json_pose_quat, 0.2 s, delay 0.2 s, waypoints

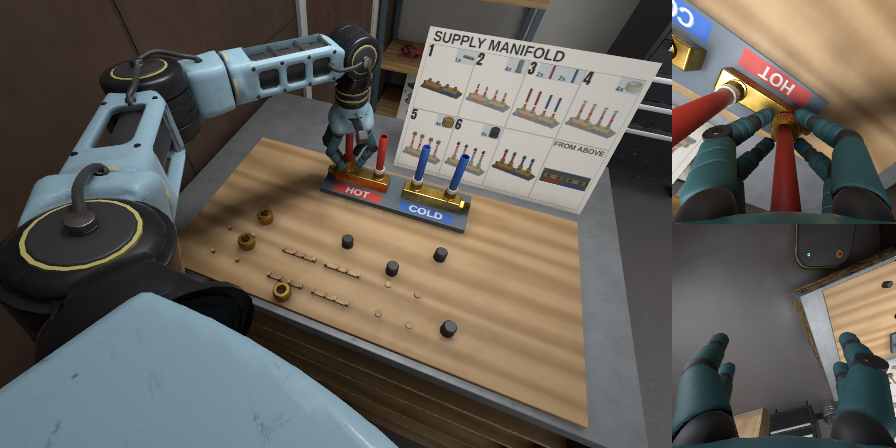R 447 -320 360, 0 0 -100, 0 100 0, 112, tips 19 -66 131, 19 66 131, -19 66 131, -19 -66 131. L 511 400 90, 0 0 -100, -82 57 0, 20, tips 19 18 131, 19 -18 131, -19 -19 131, -19 18 131. Base. Head 44 53. Camera 107 52 560, 43 42 -80, 69 -72 0
{"right": {"position": [0.447, -0.320, 0.360], "rotation": [0.001, 0.000, -1.000, 0.001], "gripper": 0.112, "thumb": [0.019, -0.066, 0.131], "index": [0.019, 0.066, 0.131], "middle": [-0.019, 0.066, 0.131], "ring": [-0.019, -0.066, 0.131]}, "left": {"position": [0.511, 0.400, 0.090], "rotation": [0.002, 0.465, -0.885, 0.000], "gripper": 0.020, "thumb": [0.019, 0.018, 0.131], "index": [0.019, -0.018, 0.131], "middle": [-0.019, -0.019, 0.131], "ring": [-0.019, 0.018, 0.131]}, "base": [0.000, 0.000, 0.000], "head": [0.763, 0.922]}

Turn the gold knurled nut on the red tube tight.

{"right": {"rotation": [0.001, 0.000, -1.000, 0.000]}, "left": {"rotation": [0.002, 0.472, -0.882, 0.000], "gripper": 0.011, "thumb": [0.019, 0.013, 0.131], "index": [0.019, -0.013, 0.131], "middle": [-0.019, -0.013, 0.131], "ring": [-0.019, 0.012, 0.131]}, "head": [0.757, 0.921]}
